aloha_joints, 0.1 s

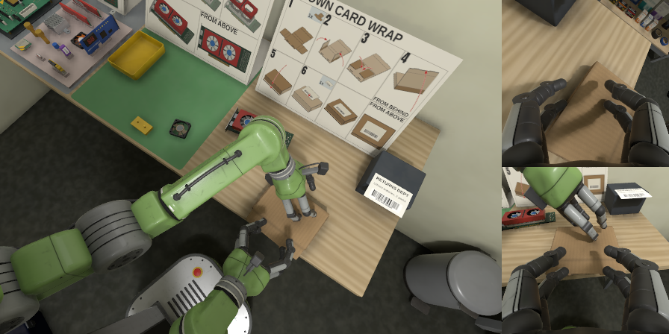R joints -56 -56 56 98 -27 -69 165, 407 10 76, 84 15 -51, 18 -98 0, 56, tips 18 -36 147, 18 36 147, -18 36 147, -18 -36 147. L joints -7 -19 74 47 61 -103 87, 535 23 50, 19 -50 -84, -72 -66 23, 56, tips 18 36 147, 18 -36 147, -18 -37 147, -18 39 147. Torso joints 725. Base. Camera 318 0 717, 24 25 -94, 76 -65 2
[-0.119, -0.334, 1.294, 0.814, 1.061, -1.802, 1.523, 0.44, 0.018, 0.036, 0.147, 0.018, -0.036, 0.147, -0.018, -0.037, 0.147, -0.018, 0.039, 0.147, -0.974, -0.973, 0.977, 1.706, -0.475, -1.197, 2.874, 0.44, 0.018, -0.036, 0.147, 0.018, 0.036, 0.147, -0.018, 0.036, 0.147, -0.018, -0.036, 0.147, 0.725, 0.000, 0.000, 0.000]

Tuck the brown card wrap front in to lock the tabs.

[-0.128, -0.343, 1.277, 0.823, 1.036, -1.772, 1.514, 0.45, 0.018, 0.036, 0.147, 0.018, -0.036, 0.147, -0.018, -0.024, 0.145, -0.018, 0.019, 0.145, -0.974, -0.939, 0.930, 1.672, -0.541, -1.146, 2.924, 0.45, 0.018, -0.036, 0.147, 0.018, 0.036, 0.147, -0.018, 0.036, 0.147, -0.018, -0.035, 0.147, 0.724, 0.000, 0.000, 0.000]
